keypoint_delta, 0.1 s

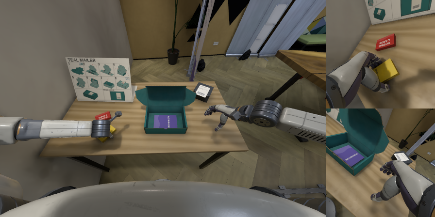R 250 481 295, -25 96 -7, -27 0 96, 80, tips 15 -1 124, 21 95 125, 4 94 125, -12 95 122, -28 96 106. L -341 604 289, -2 100 1, 83 2 -56, 71, tips 15 -1 125, 21 -88 125, 4 -88 126, -13 -89 122, -28 -92 108. Base. Head 0 52. Camera 1399, 0 79 62, 100 0 0

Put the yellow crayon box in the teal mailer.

R500500500498500505500500496t500500500i500499500r500501500l500501500 L500502500483499510513499489t500496500i500505500m500505500r500503500l500504501 B500500500
